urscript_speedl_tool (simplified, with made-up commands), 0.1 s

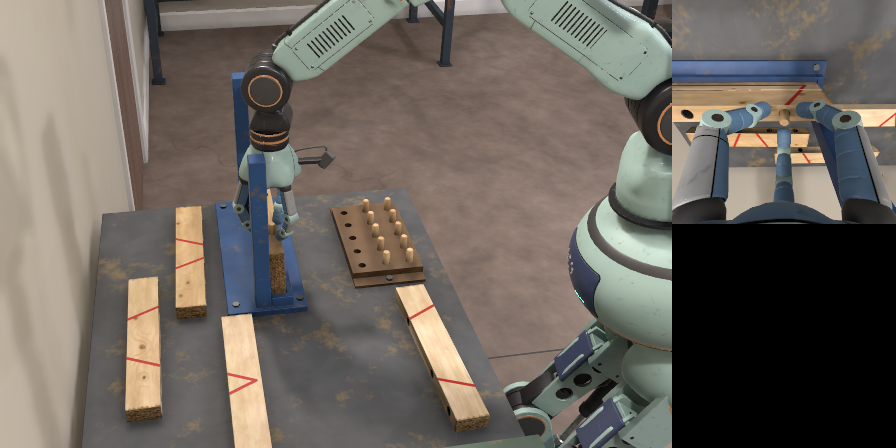R -96 753 1119, -1 100 -2, -33 -2 -94, 33, tips 0 -26 146, 21 12 146, -20 11 146. Base. Camera 876, 1 56 83, 100 -1 0

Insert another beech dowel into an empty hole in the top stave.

speedl(in_tool([0.000, 0.001, -0.012, 0.00, 0.00, 0.00]), a=5)
rq_move(215)
set_thumb([0.000, 0.038, -0.013])
set_index([-0.033, -0.020, -0.014])
set_middle([0.029, -0.015, -0.015])
set_base([0.000, 0.000, 0.00])
